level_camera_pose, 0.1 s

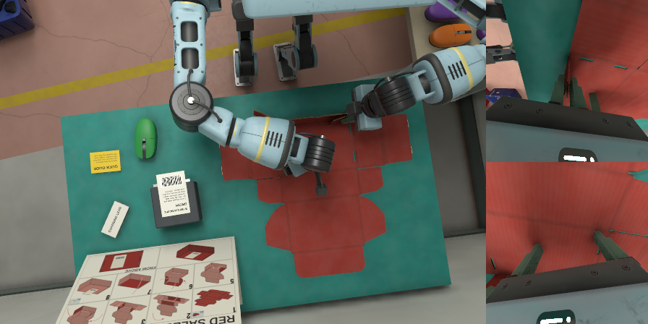R 185 1054 68, 1 100 -2, -88 0 -48, 99. L 298 1015 193, -26 96 -4, 10 -1 -99, 11. Base. Camera 1869, 1 100 7, 100 -1 0
R546764267501600498412500452099 L575754298474596496510499401011 B500500500

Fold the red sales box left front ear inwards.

R546769267500600499413500452100 L575754298474597496510499401011
